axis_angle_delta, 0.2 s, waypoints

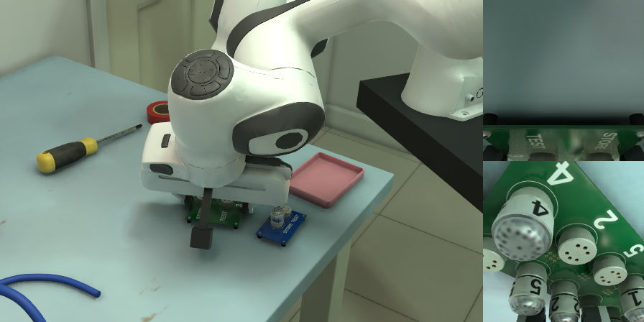R 637 -174 35, 27 6 -96, -21 98 0, 23. L 664 -87 16, -23 -36 -90, 84 -54 0, 74. Camera 980 660 595, -36 -77 -53, -92 40 4

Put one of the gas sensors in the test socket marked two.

right position: 0.0 0.0 -0.1; rotation: 0.27 -0.42 -0.86 0.4; gripper: 0.0
left position: -0.3 0.1 -1.1; rotation: -0.61 0.63 0.47 0.6; gripper: 6.2
